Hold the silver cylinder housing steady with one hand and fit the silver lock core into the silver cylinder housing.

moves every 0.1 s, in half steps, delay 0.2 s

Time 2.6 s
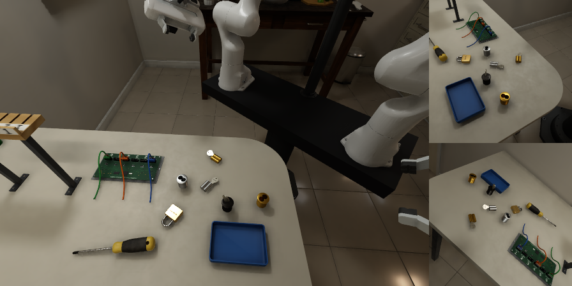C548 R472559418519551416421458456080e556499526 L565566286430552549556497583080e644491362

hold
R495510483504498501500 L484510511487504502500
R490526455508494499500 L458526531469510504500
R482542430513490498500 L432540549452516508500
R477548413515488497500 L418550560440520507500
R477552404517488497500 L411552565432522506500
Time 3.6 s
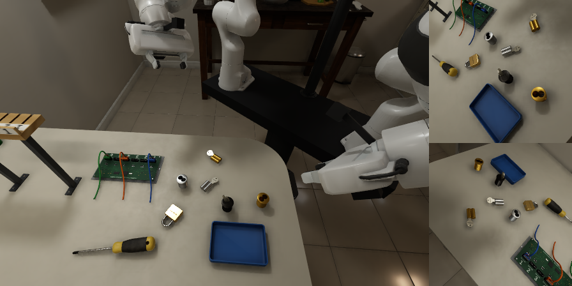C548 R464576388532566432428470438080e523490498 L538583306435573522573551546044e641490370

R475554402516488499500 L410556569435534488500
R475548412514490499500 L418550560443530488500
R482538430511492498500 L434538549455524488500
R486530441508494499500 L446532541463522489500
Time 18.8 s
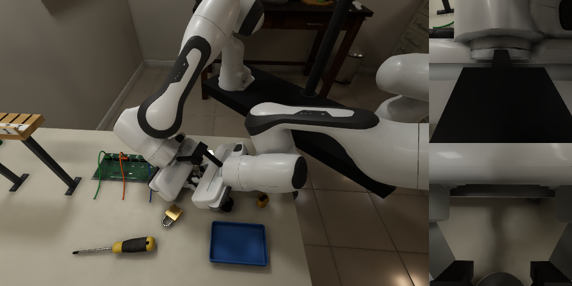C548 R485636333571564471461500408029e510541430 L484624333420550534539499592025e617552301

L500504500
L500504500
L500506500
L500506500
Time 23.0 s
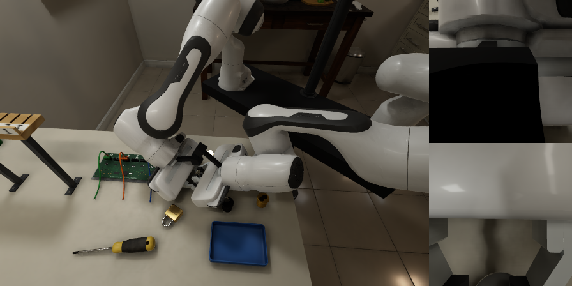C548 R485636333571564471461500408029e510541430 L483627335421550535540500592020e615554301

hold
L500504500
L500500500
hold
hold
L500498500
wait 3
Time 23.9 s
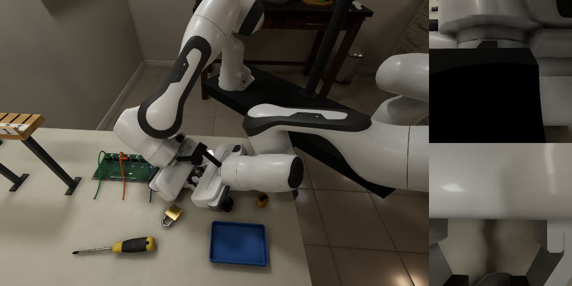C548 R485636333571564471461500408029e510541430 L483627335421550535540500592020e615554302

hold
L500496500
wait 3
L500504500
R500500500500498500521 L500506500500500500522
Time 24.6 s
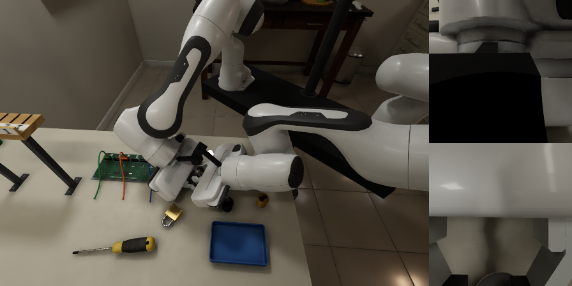C548 R485636333571564471461500408029e510541430 L483626335421550535540500592020e615553302

L500506500
hold
hold
hold
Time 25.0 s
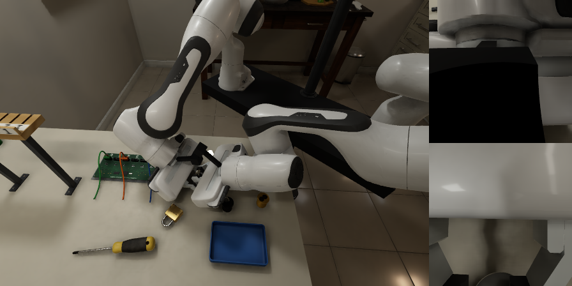C548 R485636333571564471462500407029e510542430 L483627335421550535540500592031e615554302

hold
R498498502 L502500498
R487490504 L514492492
R476478510 L527482487
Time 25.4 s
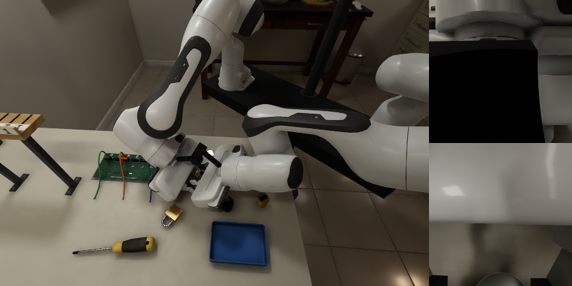C548 R485636333571564471462500407050e510542430 L483627335421550535540500592042e615554302

R468464519 L542472483
R469456527 L550464485
R481448539 L555454486
R497442550500500500500 L559444490
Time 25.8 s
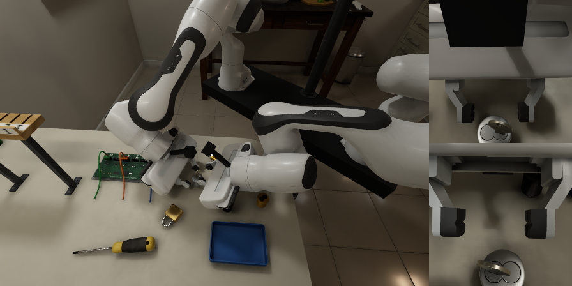C548 R479629336571564471462500407050e508537432 L492622332421550534540500592042e624549300

R512440555e526434535 L560440495
R513444553 L556444496
R512452547 L547452496
R509462538 L539460497
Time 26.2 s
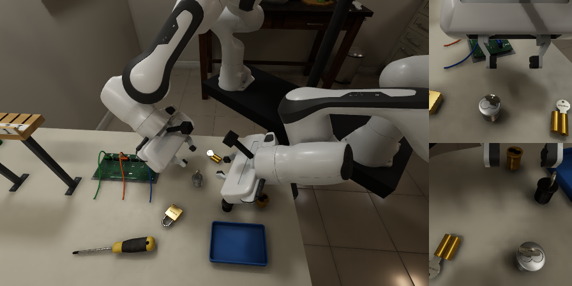C548 R480618346571564470461499408050e511526438 L503611330421550534539500592042e635540300

R508480522 L522478500
hold
hold
hold
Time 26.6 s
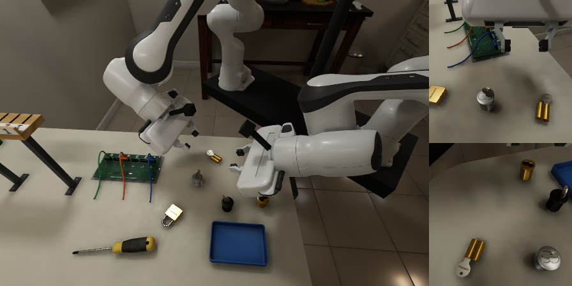C548 R481611353571564470462500408050e514517445 L510604330421550534540500592042e646533302

hold
hold
hold
hold
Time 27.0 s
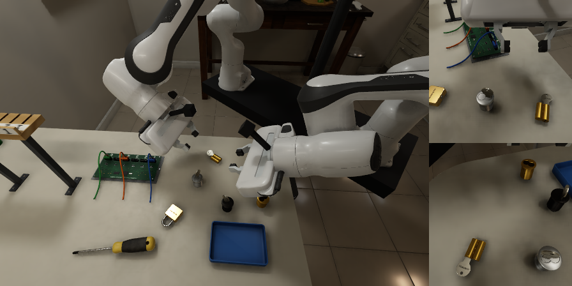C548 R481611353571564471462500407050e514517445 L510604330421550535540500592042e646534302

hold
hold
hold
hold
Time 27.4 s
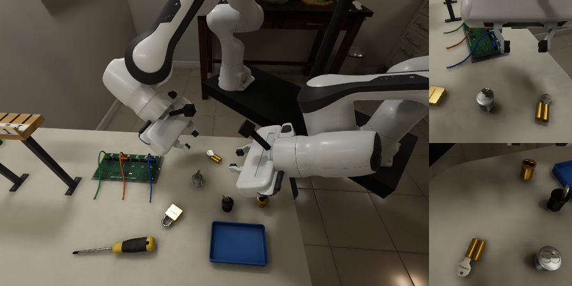C548 R481611353571564471462500407050e514517445 L510604330421550535540500592042e646534302

hold
hold
hold
hold
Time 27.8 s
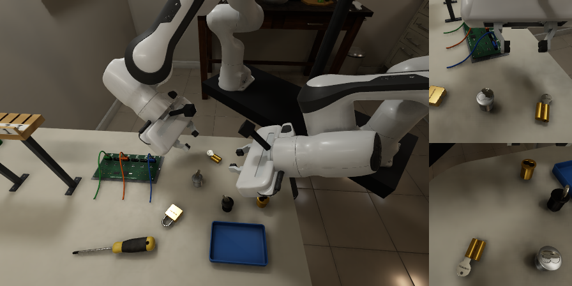C548 R481611353571564471462500407050e514517445 L510604330421550535540500592042e646534302

done
